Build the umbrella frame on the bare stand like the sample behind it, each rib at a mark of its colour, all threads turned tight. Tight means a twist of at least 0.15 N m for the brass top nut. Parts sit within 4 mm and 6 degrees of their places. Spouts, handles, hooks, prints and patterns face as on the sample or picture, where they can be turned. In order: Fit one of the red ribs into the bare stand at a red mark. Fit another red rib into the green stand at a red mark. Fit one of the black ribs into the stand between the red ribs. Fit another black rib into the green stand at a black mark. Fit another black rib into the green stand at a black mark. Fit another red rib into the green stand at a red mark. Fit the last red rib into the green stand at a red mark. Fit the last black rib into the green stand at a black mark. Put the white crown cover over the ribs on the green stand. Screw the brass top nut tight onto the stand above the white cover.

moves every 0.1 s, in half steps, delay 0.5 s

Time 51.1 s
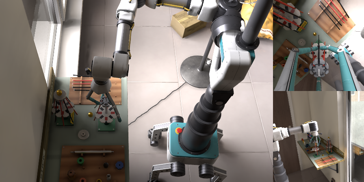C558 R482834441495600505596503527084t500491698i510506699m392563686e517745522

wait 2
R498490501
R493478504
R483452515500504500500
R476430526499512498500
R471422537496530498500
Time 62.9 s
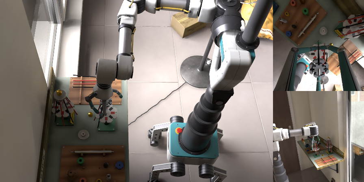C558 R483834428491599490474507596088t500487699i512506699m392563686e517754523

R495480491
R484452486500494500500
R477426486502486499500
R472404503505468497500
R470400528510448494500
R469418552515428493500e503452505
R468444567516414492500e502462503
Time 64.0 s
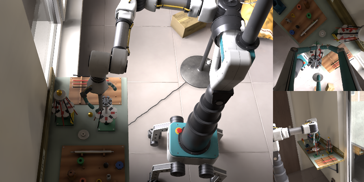C558 R477817430495600492454505589088t500486700i512506700m392563686e517745521

R473540578522402505500e505512535
R475566578521402508500e507524545
R475594578519402512500e510536558
R477612580517402513500
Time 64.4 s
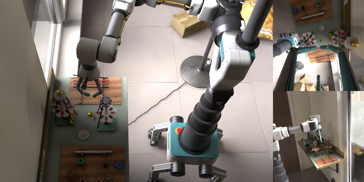C558 R472812443499600502415499552088t500486700i512506700m392563686e518742523

R478622582515400517500
R479626584512402519500
R479626584510404520500e538558601
R480624578507408519500e544556598
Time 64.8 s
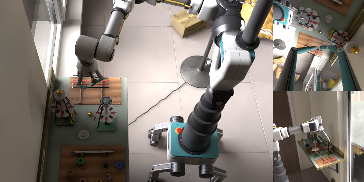C558 R467820458492599512400493497088t500486700i512506700m392563686e519745530

R483614564503424517500e542554580
R488600550501442513500e534548559
R493570528500466507500e523536533
R498542513500482504500
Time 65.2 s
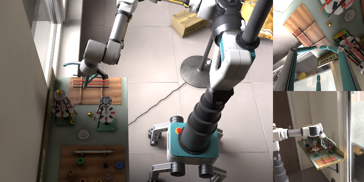C558 R461841472476596511419486442088t500486700i512506700m392563686e524755545

hold
R502504499
hold
hold
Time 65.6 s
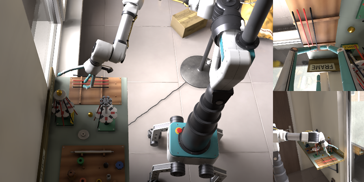C558 R458860483464593500452482414088t500486700i512506700m392563686e529763556

R501508497500502500500
R502516496
R502522492
R502518492
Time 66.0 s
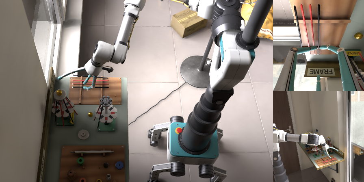C558 R457864484463593498457482412088t500486700i512506700m392563686e530764557

R502510492
hold
hold
hold
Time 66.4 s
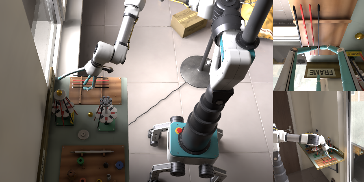C558 R457866483464593499456482412088t500486700i512506700m392563686e530766556

R502498499t500503501i496498500
hold
Rt500504500i496498500
Rt500505499i497499499
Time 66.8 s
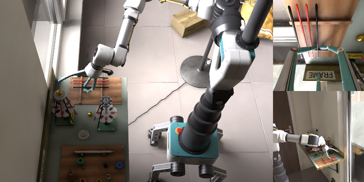C558 R457868482463593499456482412088t500486700i512506700m392563686e530767555

hold
Rt500505499i497498499
Rt500505499i496497499
Rt500506498i496496499
Ri497495499
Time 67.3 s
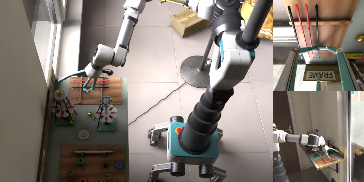C558 R457868482463593499456482412083t500490700i508504700m392563686e530767555

Ri497493498
Ri496491497
hold
hold
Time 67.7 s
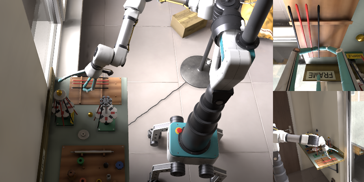C558 R457868482463593499456482412081t500493700i507506700m392563686e530767555

R502490499
R502480499
R502452499
R504424495
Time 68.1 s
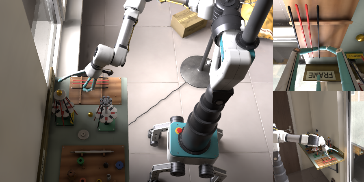C558 R457868482463593499456482412080t500494699i508505700m392563686e530767555

R513394490500496500500e502436518
R528378480502488499500
R551366461500476500500
R576362444500466500500
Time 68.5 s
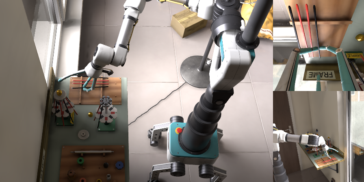C558 R457866483464593499456482412080t500494699i508504700m392563686e530765556

R597362429500456500500
R609364421502450499500e513424513
R614378418502448499500e508424502
R615396415502446499500e505434497
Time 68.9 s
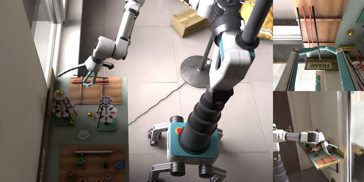C558 R460849481463593497460482410080t500494699i508504700m392563686e530754559

R613428416502448499500e499450487
R607460422501450497500
R587482435499458498500
R566494450499468498500
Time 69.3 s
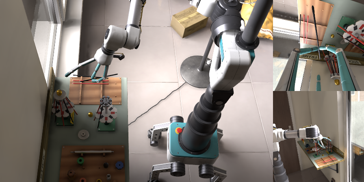C558 R475826468465593488484481403081t500494699i508504700m392563686e532742561

R541506470
R521514485500490500500
R509514492
hold
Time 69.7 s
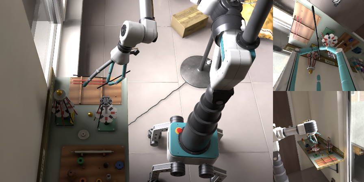C558 R494814454470593479513482403081t500494699i508504700m392563686e531735558

hold
hold
hold
R501502497500506500500
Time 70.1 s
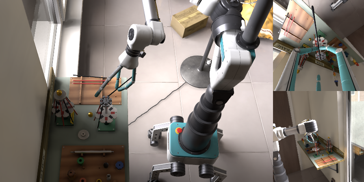C558 R501816449473593475524482405081t500494699i508504700m392563686e530736557

R500506496500510500500
R500508496500510500500
R500508496
R501510497
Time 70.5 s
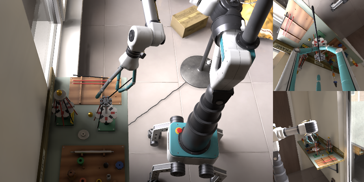C558 R501816449473593475525482405081t500494699i508504700m392563686e530737557

R502512496
R502516496
R500520496
R496528493
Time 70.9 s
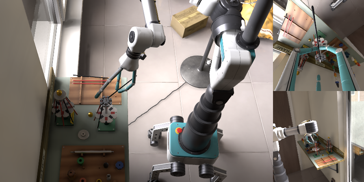C558 R501818448472593476521482404081t500494699i508504700m392563686e529738556

R494534490
R492540486
R488544481e490524487
R485542479
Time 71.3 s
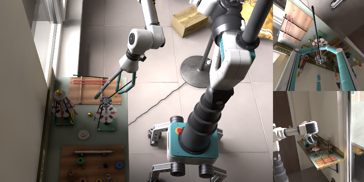C558 R501820448472593476520482404081t500494699i508504700m392563686e529740555

R483538475
R483528475
R487520480
R492512486
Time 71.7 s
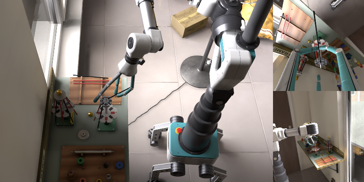C558 R499826447472593476520482404080t500494699i508504700m392563686e527744553

hold
hold
Rt500499500i497498499
Rt500499501i495497499
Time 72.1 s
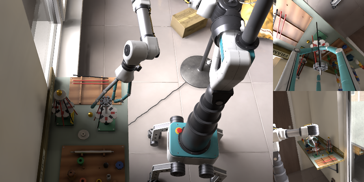C558 R496832443472593476520482404080t500494699i508504700m392563686e525747549

Ri495496498
Rt500498499i501499499
Rt500498499i504499499
Rt500498499i505499500
